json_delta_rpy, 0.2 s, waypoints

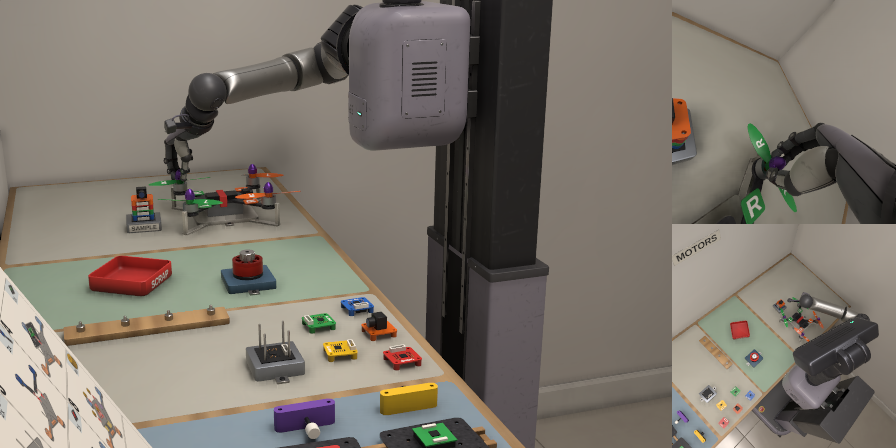R 356 -412 73, 0 0 -100, 40 -92 0, 10, tips 12 29 104, 20 52 105, 5 52 105, -9 34 54. Base. Camera 571 1314 523, -28 -91 -31, -95 30 -1

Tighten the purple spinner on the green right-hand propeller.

{"arm": {"position": {"x": 1.6, "y": 1.7, "z": -0.3}, "rotation": {"roll": 0.4, "pitch": -0.1, "yaw": -22.2}, "grip": 0.00, "thumb": {"thumb_x": 3.4, "thumb_y": 24.5, "thumb_z": -11.0}, "index": {"index_x": -3.0, "index_y": -14.5, "index_z": -5.5}, "middle": {"middle_x": -1.0, "middle_y": -13.4, "middle_z": -6.5}, "ring": {"ring_x": 0.0, "ring_y": 0.0, "ring_z": -2.4}}}
